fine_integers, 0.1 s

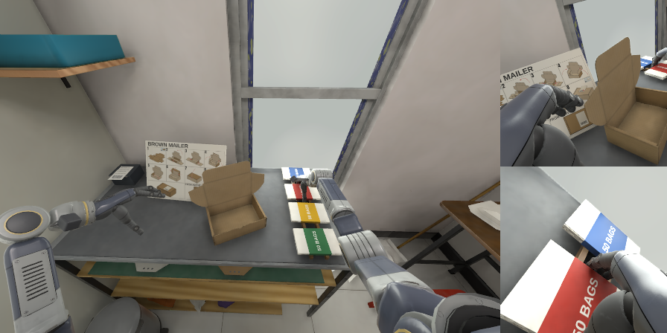R 704 -348 854, 0 0 -100, 99 -11 0, 96, tips 15 -17 120, 21 111 122, 4 111 123, -12 112 119, -28 108 99. L 472 262 1079, 10 -52 -85, -89 34 -31, 96, tips 15 12 123, 21 -106 124, 4 -106 125, -12 -107 121, -28 -105 102. Base. Camera 120 -9 1511, 78 -9 -62, -11 -99 0
70396,-34755,85447,-23373,-20961,-34,9600,1462,-1742,12048,2091,11096,12171,391,11123,12290,-1244,11184,11909,-2821,10799,9919,47218,26178,107905,15155,-24057,7547,9600,1539,1240,12282,2140,-10566,12425,436,-10592,12519,-1239,-10713,12126,-2790,-10465,10203,0,0,0

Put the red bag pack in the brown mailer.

70401,-34757,85457,-23373,-20962,-34,9453,1464,-1286,12319,2092,10621,12423,391,10573,12540,-1244,10630,12161,-2816,10322,10309,47213,26192,107906,15155,-24055,7551,9600,1545,1248,12280,2133,-10590,12428,443,-10613,12516,-1278,-10678,12109,-2764,-10408,10247,0,2,0
